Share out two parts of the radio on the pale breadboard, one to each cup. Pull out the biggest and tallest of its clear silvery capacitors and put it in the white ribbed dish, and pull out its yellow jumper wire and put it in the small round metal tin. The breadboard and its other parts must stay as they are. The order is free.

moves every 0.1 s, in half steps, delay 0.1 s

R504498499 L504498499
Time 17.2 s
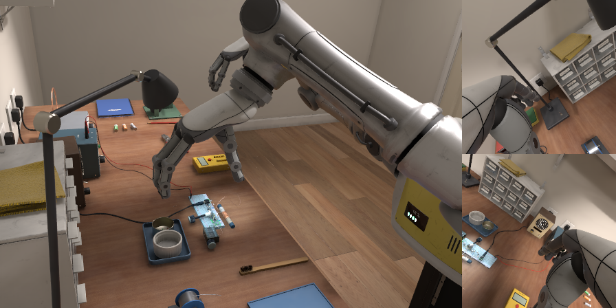C526 R505585530500600500407500463104t509490633i525612635m507613635r489613631e578598573 L490578379500600500593500537104t509510633i525388635m506387635r489387631e572551327

Ri499500500m500498500
Ri497500500m499479498r500489501
Ri494500500m498453484r499455493
Ri493500499m500441458r499437468
Rm501458454r500446443
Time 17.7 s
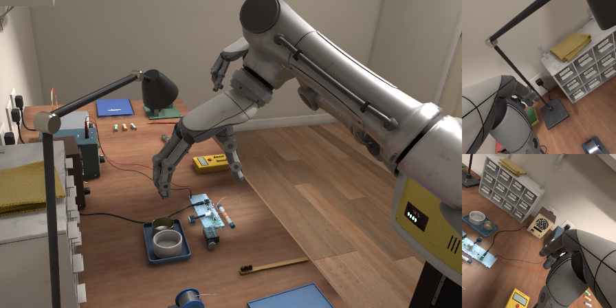C526 R505585530500600500407500463077t509490633i518612634m505556607r488556612e578598573 L490578379500600500593500537104t509510633i525388635m506387635r489387631e572551327

Rm502482466r501475449
Rr501494476
Rm500499493r501499493
Rm500500495r501500497
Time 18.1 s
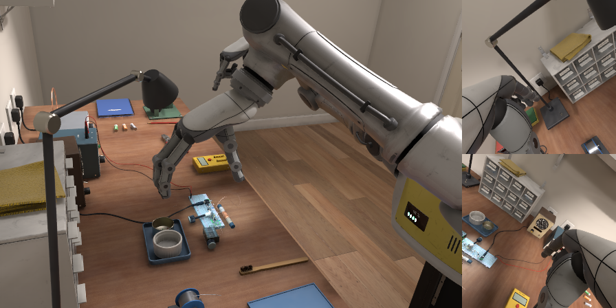C526 R505585530500600500407500463073t509490633i517612634m507547584r489543575e578598573 L490578379500600500593500537104t509510633i525388635m506387635r489387631e572551327

hold
Rr500501498 Lt500498501i500498499
Lt503481504i501489496m500492499r500497499
Lt509442502i502473486m499480496r498487496
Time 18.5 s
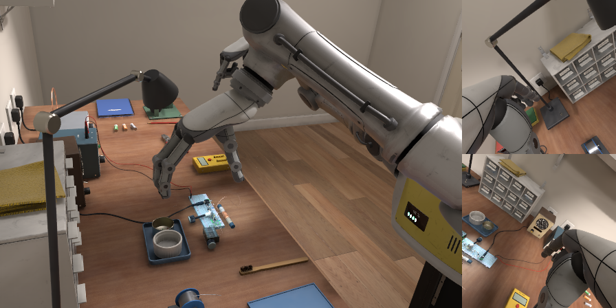C526 R505585530500600500407500463074t509490633i517612634m507547580r489543571e578598573 L490578379500600500593500537104t509505634i525385634m506386635r489386631e572551327

Lt516410485i503467479m499464488r496478491
Lt518408466i503472478m498458478r494469482
Lt513440467i502484485r494471480
Lm499485487r496481485
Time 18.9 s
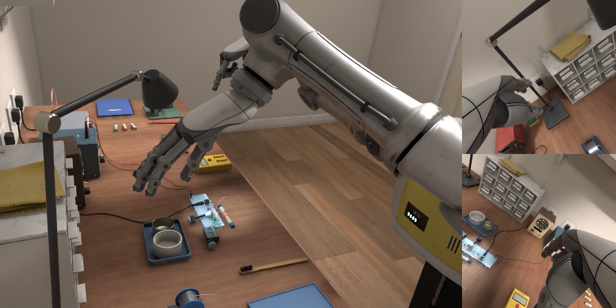C526 R505585530500600500407500463074t509490633i517612634m507547580r489543571e578598573 L490578379500600500593500537044t528406611i528351612m505340616r483353614e572551327

Lt502491491m500498498r499496496
Lt501498497i501503502m500522516r500507506
Lt499505500i503512510m500583520r503555523
Lt498511500i503524516m501614479r507602497
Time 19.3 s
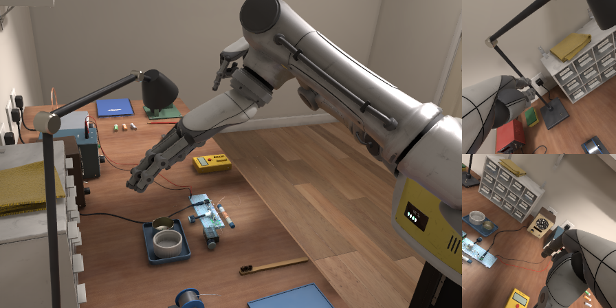C526 R505585530500600500407500463074t509490633i517612634m507547580r489543571e578598573 L490578379500600500593500537020t530398603i529357617m504367632r482362620e572551327

Lt498514499i502519512m501590439r507599454
Lt498511500i501512506r501555436
Lt499506499i500505501r499513458
Lt500503497i500507502r502500484
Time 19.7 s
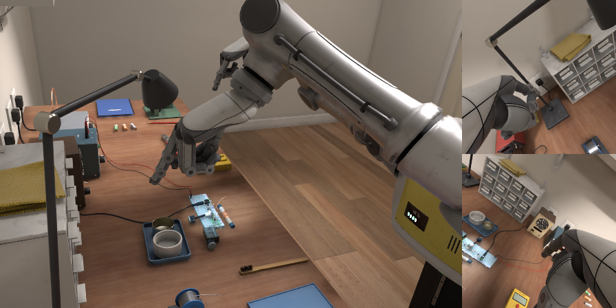C526 R505585530500600500407500463074t509490633i517612634m507547580r489543571e578598573 L490578379500600500593500537000t528412603i531381632m505457573r488459569e572551327

Lt500502499i500499499r501500494
Li501497498m501500497
R502496499 L502496499i501495498
R502486499e500488500 L502488499t500500499i501496498e497492503
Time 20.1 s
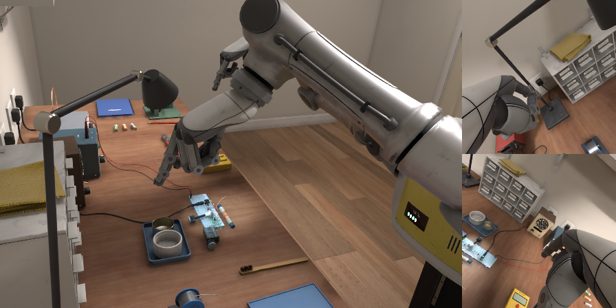C526 R505585530500600500407500463074t509490633i517612634m507547580r489543571e578598573 L490578379500600500593500537000t527415603i531385634m506457571r489459564e572551327

R504472499e500474500 L504474499e497478503
R503458497e500462500 L504460499m500500498e499464502
R503448497e498452499 L504448499e499456504
R504446499e498450499 L503446497e497454505
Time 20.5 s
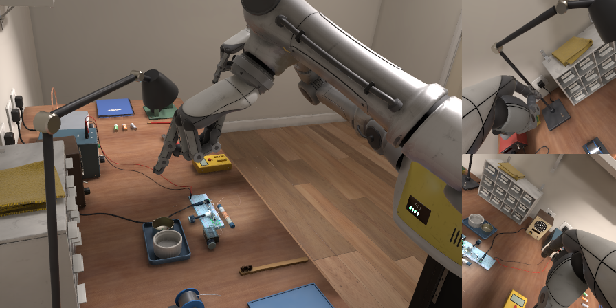C526 R505577530500600500407500463074t509490633i517612634m507547580r489543571e578590573 L490570379500600500593500537000t527415602i531385634m506457571r489459564e572544327

R504450499e500452500 L504450499e497456505
R502454499e500454500 L504454499e497458505
R502458499e500458500 L504458499e497460503
R504456499e500458500 L501458498e497460503
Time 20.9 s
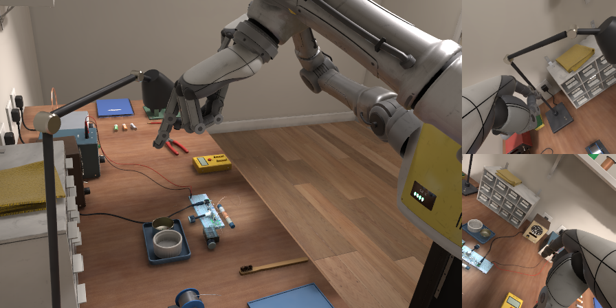C526 R504567530500600500407500463074t509490633i517612634m507547580r489543571e578580573 L490560379500600500593500537000t527415602i531386634m506457570r489459564e572534328

R504456499e500458500 L501456498e497460503
R504456499e500458500 L504458499e497460503
R504464499e502464501 L504466499e496464501
R504478499e502476501 L504478499e496476499
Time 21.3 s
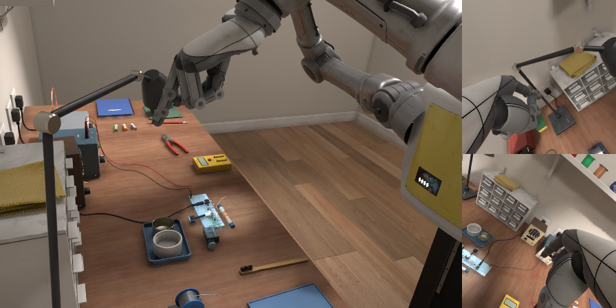C526 R505558530500600500407500463074t509490633i517612634m507547580r489543571e578571573 L490551379500600500593500537000t527415602i531386634m506457570r489459564e572525327

hold
hold
hold
hold
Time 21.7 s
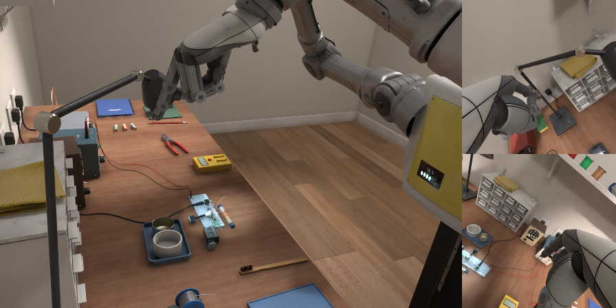C526 R505558530500600500407500463074t509490633i517612634m507547580r489543571e578570573 L490551379500600500593500537000t527415602i531386634m506457570r489459564e572524327

hold
hold
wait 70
R502514485501498502500t500504501i499493502 L512520507502506501500
R499534469499496502500t501507501i499489502 L522544517503514503500
